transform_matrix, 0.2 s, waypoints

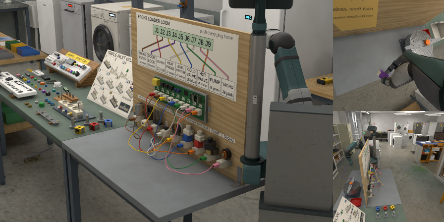R 515 233 286, -12 -60 -79, 12 78 -62, 4, tips 15 34 124, 17 62 125, 7 45 63. Base. Camera -1808 81 995, 92 22 -33, 23 -97 -1
matrix: -0.985 0.121 -0.120 0.515 0.169 0.779 -0.604 0.233 0.021 -0.615 -0.788 0.286; gripper: 0.004; thumb: 0.015 0.034 0.124; index: 0.017 0.062 0.125; middle: 0.007 0.045 0.063
base: 0.000 0.000 0.000

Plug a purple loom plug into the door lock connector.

matrix: -0.909 0.380 -0.172 0.519 0.413 0.759 -0.504 0.235 -0.060 -0.529 -0.846 0.317; gripper: 0.000; thumb: 0.018 0.049 0.120; index: 0.018 0.047 0.120
